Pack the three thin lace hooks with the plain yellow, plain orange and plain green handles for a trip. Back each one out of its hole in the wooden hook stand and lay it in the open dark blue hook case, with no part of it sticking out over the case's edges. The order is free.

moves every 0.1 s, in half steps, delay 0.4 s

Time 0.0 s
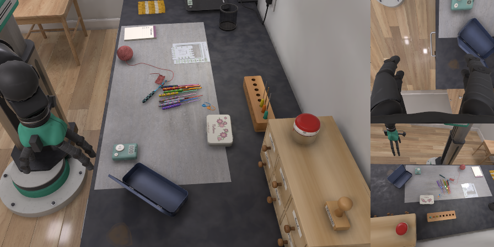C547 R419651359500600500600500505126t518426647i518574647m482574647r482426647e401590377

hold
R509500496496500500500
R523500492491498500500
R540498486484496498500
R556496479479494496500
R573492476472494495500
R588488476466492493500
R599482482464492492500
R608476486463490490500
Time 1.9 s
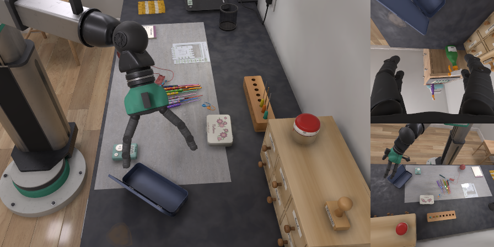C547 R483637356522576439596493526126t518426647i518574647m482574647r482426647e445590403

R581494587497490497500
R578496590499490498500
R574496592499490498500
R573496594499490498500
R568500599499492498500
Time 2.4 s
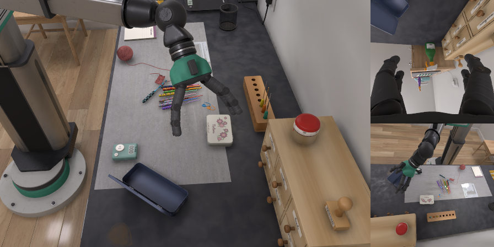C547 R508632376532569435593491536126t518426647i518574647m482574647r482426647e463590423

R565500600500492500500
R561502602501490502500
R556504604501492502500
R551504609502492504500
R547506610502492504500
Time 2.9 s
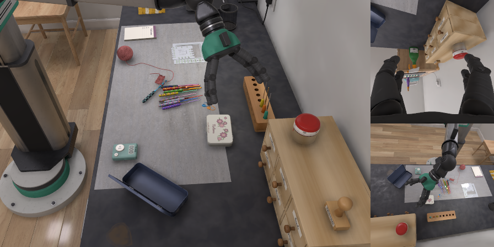C547 R529632402538568437590490544126t518426647i518574647m482574647r482426647e479590444

R539508607502494505500
R531510602501494508500
R523508590501494508500
R517508578501496508500
R511508563501498508500
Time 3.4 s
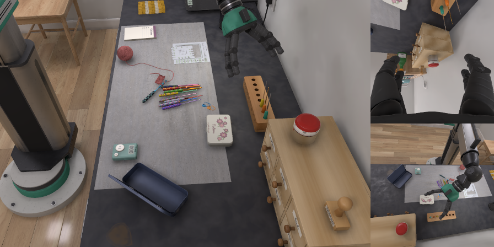C547 R543633432541570441586492550126t518426647i518574647m482574647r482426647e492590468

R507508550501498506500
R502506534502498505500
R500504520
R500502509501500502500
hold
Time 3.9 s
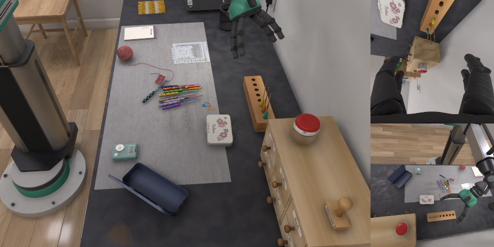C547 R548635454537573443585499553126t518426647i518574647m482574647r482426647e500590488

hold
R500500500
R500504500
R500518500e500518500
R502534499e500534500
R502548499e502542499
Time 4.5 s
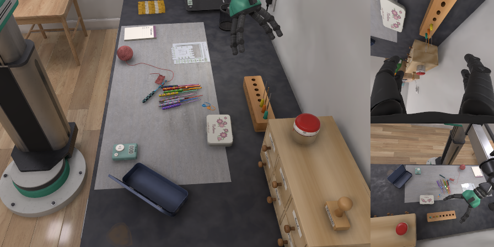C547 R548636458536575444584500554126t518426647i518574647m482574647r482426647e502590492

R500556500e505544496
R500556500e503544497
R500550500e502544499
R500550500e500544500
R500550500e500544500
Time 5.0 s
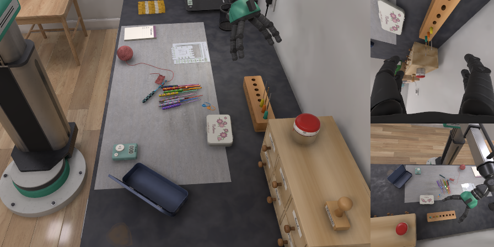C547 R549642458536575444584500554126t518426647i518574647m482574647r482426647e502596492

R500544500e499544503
R500530500e496534506
hold
hold
hold
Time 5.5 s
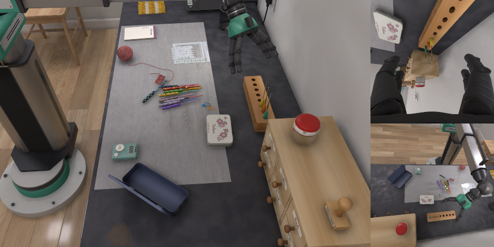C547 R549655458535575445584500554126t518426647i518574647m482574647r482426647e502609491

hold
Rt500503500i500498500m500499499r500501499
Rt500502500m500496501r500504501
Rt500507502i500498500m500484505r500516505
Rt500508502i500499500m500484504r500516504
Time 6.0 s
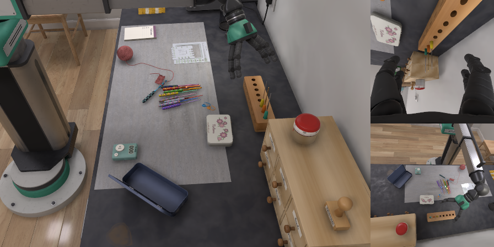C547 R549659458536574443584500554126t518426647i518574647m482574647r482426647e502613492

Rm500484504r500516504
Rt500505501m500484503r500516503
Rt500505501m500484502r500516502
Rt500505500m500487501r500513501
Rt500505500m500491500r500509500
Rt500505500m500494499r500506499
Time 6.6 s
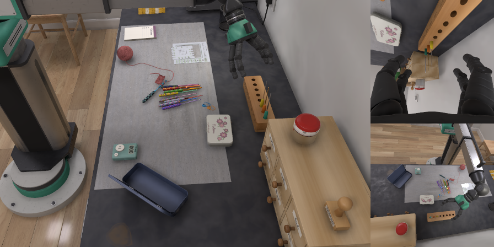C547 R549659458536574444584500554119t518436649i518571647m482555651r482445651e502613492

Rt500506500m500495499r500505499
Rt500507499m500496499r500504499
Rt500502499m500498499r500502499
R507500490t500502499m500498499r500502499
R512500479t500503499m500498499r500502499
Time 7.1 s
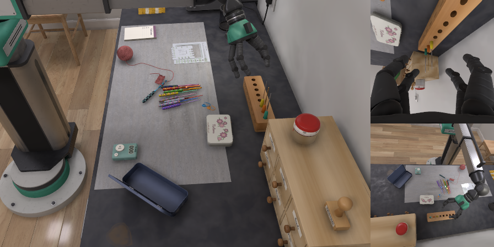C547 R549659458536574444584500554110t518444649i518571647m482538652r482462652e502613492

R520500467t500505499m500498499r500502499
R524500461t500505499m500498499r500502499
R523500463t500505499m500498499r500502499
R516500473m500497499r500503499
R511498480
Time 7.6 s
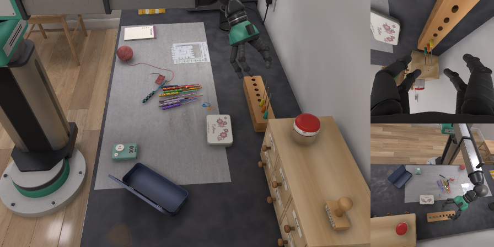C547 R550659455536574444584500554104t518451648i518571647m482533651r482467651e503613490

R507498486m500497499r500503499
R504500494
Rm500498499r500502499
Rm500498499r500502499
Rm500498499r500502499
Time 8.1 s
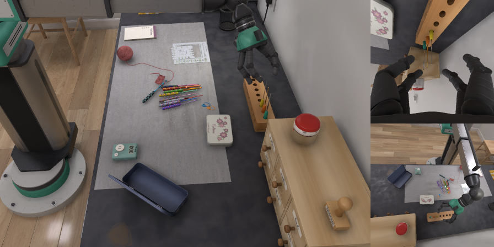C547 R555659447536574443584500554098t518457647i518571647m482530649r482470649e508613482

Rm500498499r500502499
R500508500m500498499r500502499e500508500
R500522500e500522500
R500538500r500501499e500536500
R500548500e501544497
R500558500e504544494
R500556500e504544494
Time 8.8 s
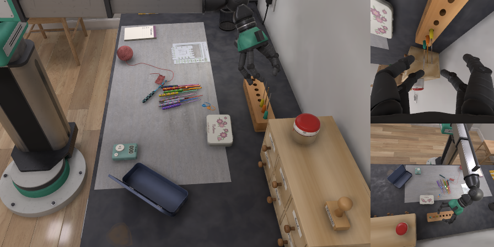C547 R555659446536574444584500554098t518457647i518571647m482526647r482474647e508614482

R500552500e501544497
R500550500e500544500
R500550500e500544500
R500550500e500544500
R500546500e500544500
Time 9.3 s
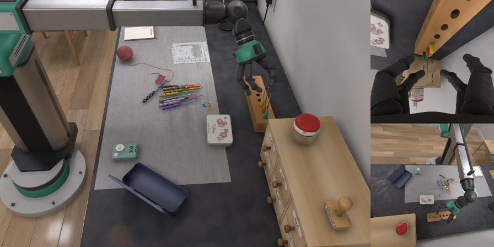C547 R555672446535576445584500554098t518457647i518571647m482525647r482475646e509625481

R500538500e498544505
R500522500e497528503
hold
hold
R500500500
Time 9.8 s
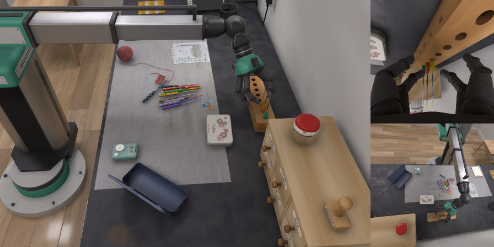C547 R555684446535575444584500554098t518457647i518571647m482525647r482475646e509638481

hold
hold
Rm500497501r500503501
Rm500493498r500507498
Rm500493498r500507498
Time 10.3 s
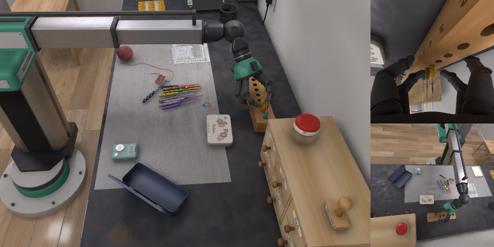C547 R555687446536574444584500554098t518457647i518571647m482525647r482475646e508641482

Rm500493498r500507498
Rm500494498r500505499
Rm500494498r500505499
Rm500494499r500505499
Rm500495499r500505499
Rm500495499r500505499
Rm500494498r500505499
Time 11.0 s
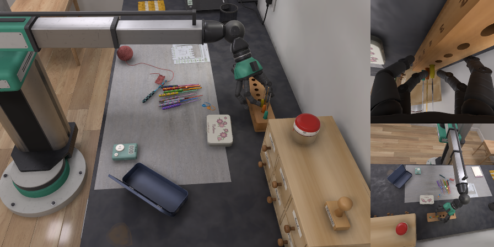C547 R555687446536574444584500554098t518457647i518571647m482516645r482484645e508641482

hold
Rm500495498r500505498
R500500500
R500492500e500492500
R500478500e500478500
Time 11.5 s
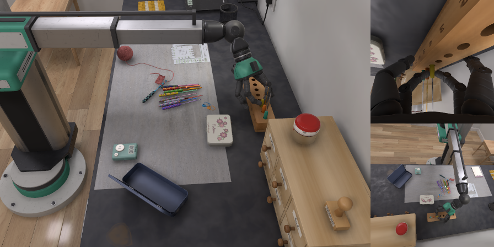C547 R555687446536574444584500554098t518457647i518571647m482512644r482487645e508641482

R500462500e498464501
R500450500e497458503
R500440500e496456506
R500444500e495456504
R500448500e498456501
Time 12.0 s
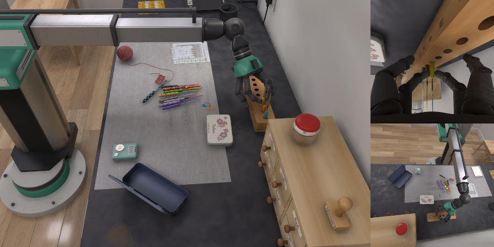C547 R555684446536574444584500554098t518457647i518571647m482512644r482488644e508639482

R500448500e498456501
R500450500e498456501
R500450500e500456500
R500458500e501456497
R500470500e502466495
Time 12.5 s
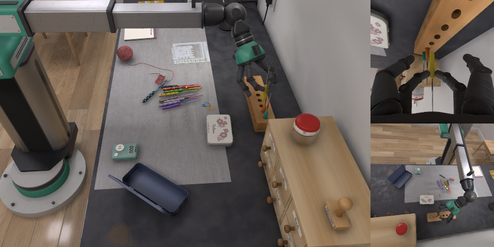C547 R555670446537573442584500554098t518457647i518571647m482512644r482488644e508626482

hold
hold
hold
hold
Rt500504500i500500499
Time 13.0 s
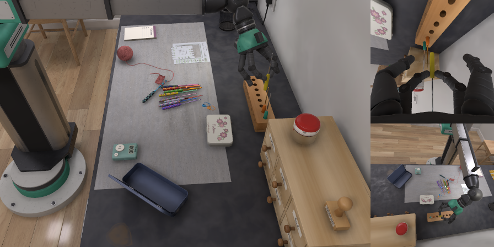C547 R555660446536574444584500554098t518457647i518571647m482512644r482488644e508615482

Rt500509500i500496501
Rt500507501i500493502
Rt500506501i500493502
Rt500506501i500492502
Rt500507500i500492502
Rt500508500i500492502
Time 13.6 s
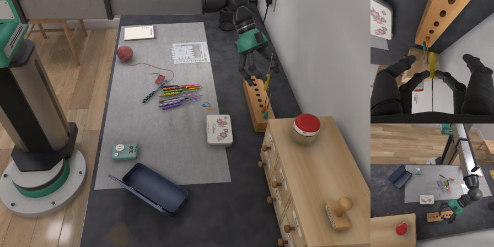C547 R555660446536574444584500554093t518461647i518570647m482512644r482488644e508614482

Rt500508500i500492501
Rt500508500i500492501
hold
hold
hold
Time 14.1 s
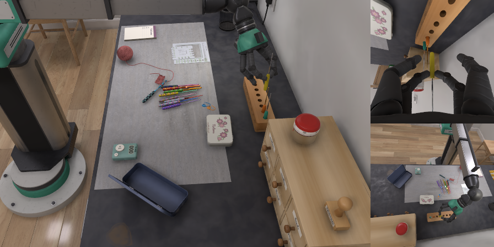C547 R555660446536574444584500554070t518472648i518558650m482512644r482488644e508614482

R487500510502506495500t500505499i500484500
R471500519506512489500
R458498523510520482500i500484500
R451500518512526479500i500484498
R450500496516532473500i500484498
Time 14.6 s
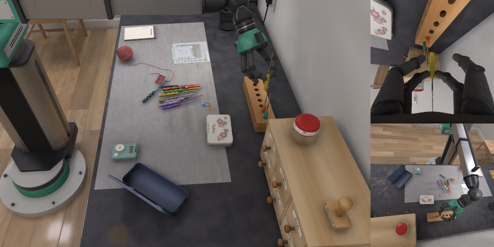C547 R555660446536574444585500553053t518480648i518550651m482512644r482488644e508614482

R449498466519536469500i500485497
R452496427519538465500
R455494400520540462500
R457494385520540462500
R460492382520538462500
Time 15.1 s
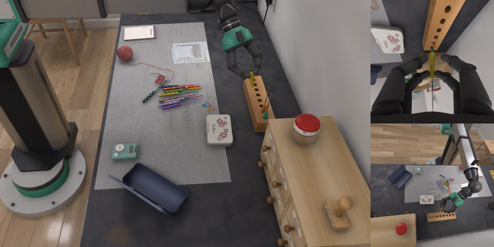C547 R543660449537574444592476530022t518485647i518523649m482512644r482488644e497614485

R460492382519536465500
R457494381518534468500
R456496382520536467500
R450498384522540466500
R446502395525542469500
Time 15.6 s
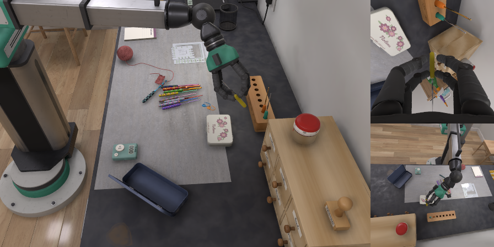C547 R531658420542571443582443489016t518485647i518516648m482512644r482488644e482614462

R443506407528544470500
R440510415531548471500
R439516422532548473500
R436520430533548476500
R435520437534548478500
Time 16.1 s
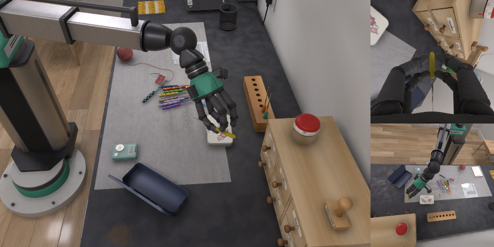C547 R518658389542570443550429450016t518485647i518516648m482512644r482488644e469615434

R433520444533550481500
R434522451535550484500
R438524460534548487500
R444522468530544489500
R451520478525538493500
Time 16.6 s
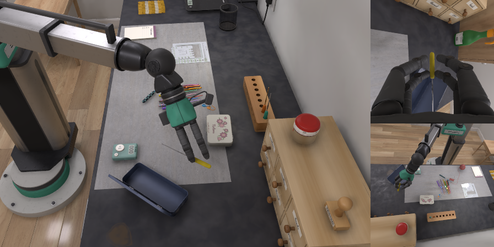C547 R500663370535578448502444417016t518485647i518516648m482512644r482488644e457615414

R458516484523532496500
R468512488518526496500
R477510493514518498500
R485506496509512500500
R492504497504508500500
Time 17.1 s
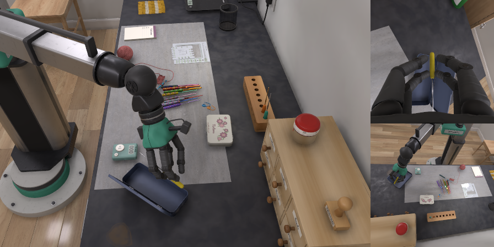C547 R484669361525588460461471413016t518485647i518516648m482512644r482488644e447615399

hold
R498500501
hold
hold
hold
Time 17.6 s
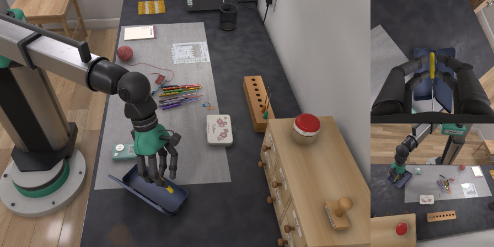C547 R479671360521591465449480417016t518485647i518516648m482512644r482488644e445615394

R497500497
R492500497
hold
hold
hold
R500504500
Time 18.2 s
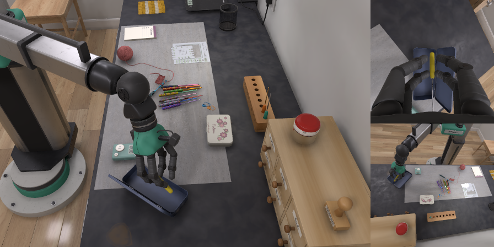C547 R478671360521591465449480417016t518485647i518516648m482512644r482488644e444615394

R500516500e501516497
R500534500e501532497
R500548500e503542497
R500556500e504544494
R500556500500502500500e506544493
R500556500e504544494
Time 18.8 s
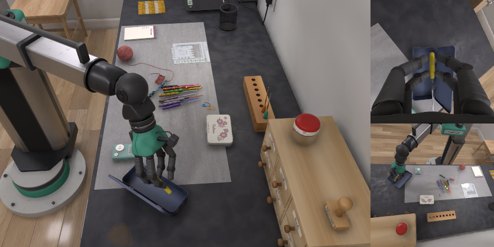C547 R478672360521591465449480417016t518485647i518516648m482512644r482488644e443616394

R500552500e499544498
R500542500e495544504
R500524500e495528504
hold
hold
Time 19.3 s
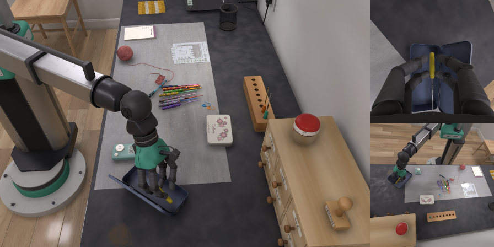C547 R478685360520592466448481417016t518485647i518516648m482512644r482488644e444628393

hold
hold
Ri500498499m500507500r500493500
Rm500507499r500493499
Rm500506498r500494498
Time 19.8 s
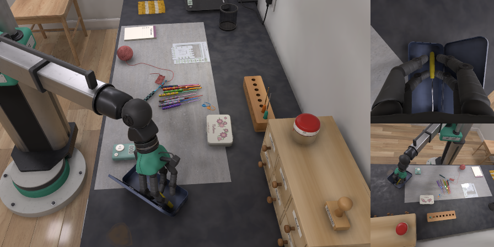C547 R478691360520591465448480417016t518485647i518516648m482512644r482488644e444634394

Rm500503501r500498501
Rm500499503r500501503
Rm500495502r500502502
Rm500494501r500502501
Rm500498501
Rm500501501r500501501
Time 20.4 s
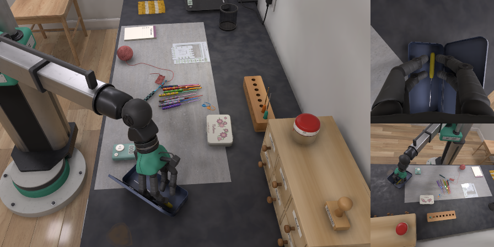C547 R478691360520591465448480417014t518485647i518515647m482518643r482481643e444634394

Rm500502501
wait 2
R500496500m500501500
R500486500e500486500
R500470500e500470500
R500454500e496460502
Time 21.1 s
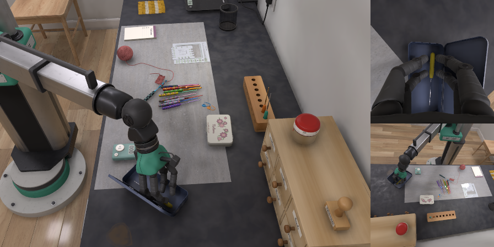C547 R478691360520591465448480417014t518485647i518515647m482515647r482483647e444634394

R500444500e496456506
R500442500e494456507
R500446500e497456503
R500446500e498456501
R500448500e498456501
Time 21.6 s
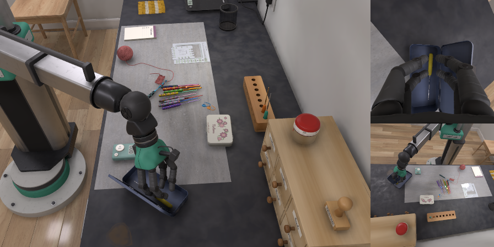C547 R478683360521591464448479417014t518485647i518515647m482516647r482483647e444629394

R500450500e499456498
R500458500e502456495
R500472500e502470495
hold
hold
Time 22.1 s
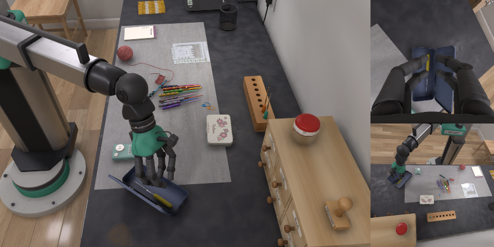C547 R478671360521591464448479417014t518485647i518515647m482516647r482483647e443616395

hold
hold
R512498501496492500500t500497500i500504500m500502500r500498500
R524494505490486502500t500489500i500511500m500510500r500490500
R537490510486478502500
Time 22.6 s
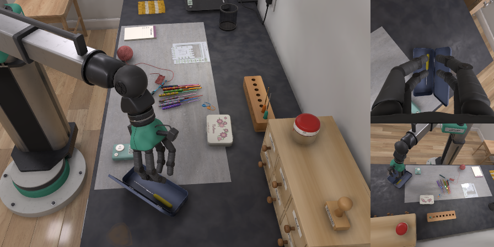C547 R478666360520591465448480417014t518485647i518515647m482516647r482483647e444610394

R550486513482472504500r500493500
R561482519476466506500
R571480525471460509500
R575478534468456512500
R580476541467454515500
R581476549466452517500
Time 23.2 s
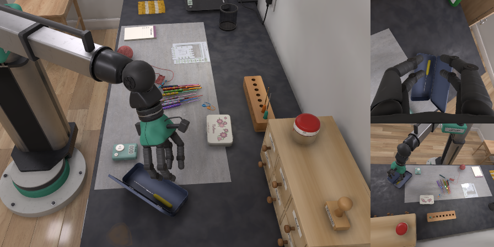C547 R485664361525588459462470412034t518474647i518525647m482525647r482475647e448610398

R577478553467452519500
R574480561468454521500
R573480566469454523500
R570484572469454525500
R565488576470456527500
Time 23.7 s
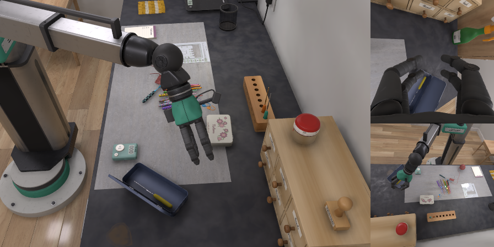C547 R507658371534578447505443418036t518474647i518526647m482526647r482474647e463610413

R561490582471456528500
R558494586472456530500
R553496588473456532500
R549498590474458534500
R544500592474460536500
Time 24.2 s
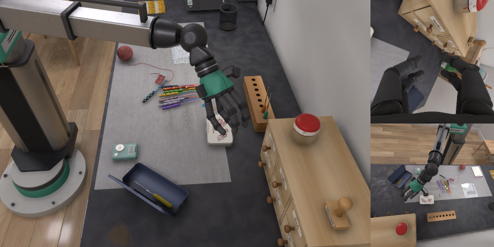C547 R526653389541570442550429450036t518474647i518526647m482526647r482474647e477610432

R538504595475460537500
R532506595476460539500
R527506593478460538500
R522508589481462537500
R515510583483466536500
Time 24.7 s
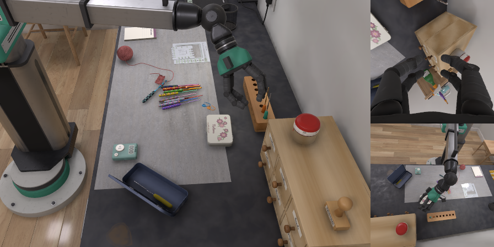C547 R541652414543568441582444495036t518474647i518526647m482526647r482474647e490610454

R510508572486472533500
R507508560488476527500
R503506547492482521500
R500506535494486516500
R501504522496490511500
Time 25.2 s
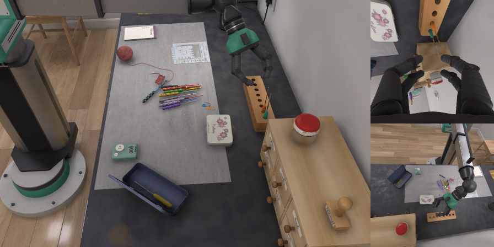C547 R548654438539572442591479535036t518474647i518526647m482526647r482474647e499610476

R501502513498496505500
R501502506499498503500
hold
hold
Rt500488500i500510500
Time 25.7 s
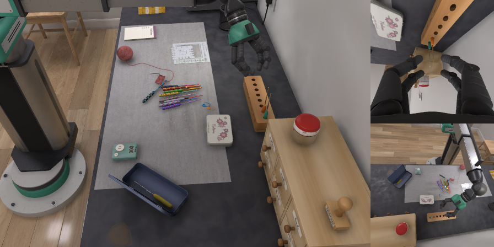C547 R549655450535574442586499551036t518474647i518526647m482526647r482474647e502610486

Rt500483500i500515502
Ri500515501
Ri500516500
Ri500516499
Ri500515499
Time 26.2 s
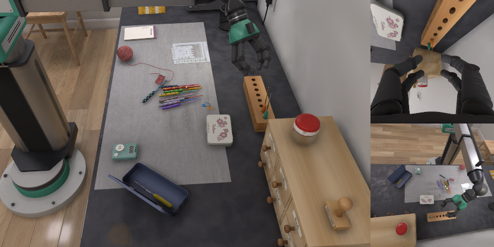C547 R549655451534574442586500552041t518471647i518528647m482526647r482474647e502610487

Ri500511499
Ri500508500
Ri500507500
Ri500506500
Ri500506500
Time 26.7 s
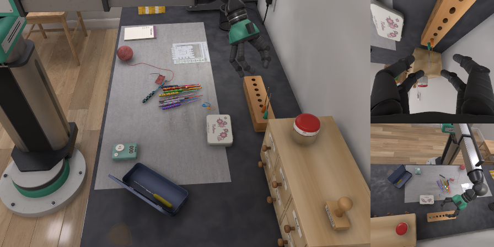C547 R549655451534574443586500552079t518457647i518553648m482526647r482474647e502610487

Ri500506499
R501500497i500503500
R506500489i500503499
R512500479i500503500
R521500469
R526500460
